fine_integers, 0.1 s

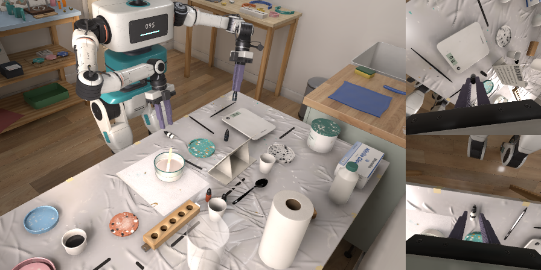R 363 -84 60, 26 2 -97, -7 100 0, 36. L 482 225 186, 25 -35 -90, 86 -34 37, 14. Base. Camera 1276 -854 903, -54 60 -60, 70 71 8
36334,-8442,6038,-1001,28788,110,3568,48207,22520,18558,22672,14701,306,1417,0,0,0

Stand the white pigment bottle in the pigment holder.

36382,-8465,5792,-958,28789,131,3568,48206,22526,18563,22670,14701,306,993,1,4,-3
